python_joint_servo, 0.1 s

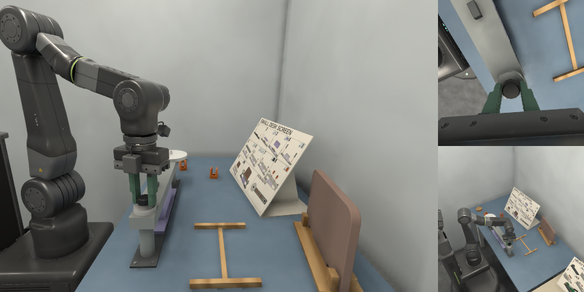R joints 18 8 97 0 74 -89, 369 -168 151, 0 0 -100, 95 -32 0, 30. Torso joints 257. Base. Camera 507 -652 405, 6 97 -25, 100 -6 3
arm.servo_j([0.310, 0.145, 1.701, 0.000, 1.296, -1.552])
arm.gripper.move(0.030)
torso.move(0.257)
base.move(0.000, 0.000, 0.000)

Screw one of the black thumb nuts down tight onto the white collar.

arm.servo_j([0.311, 0.146, 1.701, 0.000, 1.296, -1.056])
arm.gripper.move(0.025)
